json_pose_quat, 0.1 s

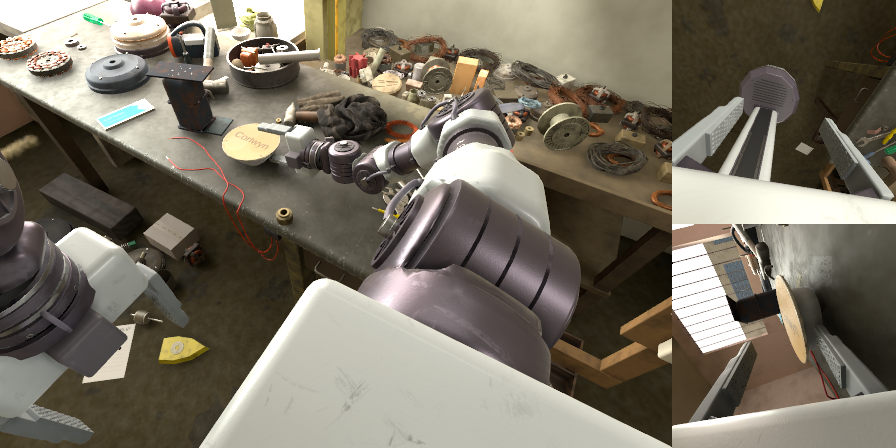R 569 -591 64, 98 -6 -21, -21 1 -98, 78. L 304 -62 288, 0 0 -100, 0 -100 0, 104. Camera 91 -69 625, 30 -54 -79, -87 -49 0
{"right": {"position": [0.569, -0.591, 0.064], "rotation": [0.430, -0.532, 0.568, -0.459], "gripper": 0.078}, "left": {"position": [0.304, -0.062, 0.288], "rotation": [0.001, -1.000, -0.001, 0.001], "gripper": 0.104}}

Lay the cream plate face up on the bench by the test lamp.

{"right": {"position": [0.576, -0.591, 0.063], "rotation": [0.429, -0.531, 0.569, -0.459]}, "left": {"position": [0.303, -0.062, 0.288], "rotation": [0.000, -1.000, -0.001, 0.000]}}
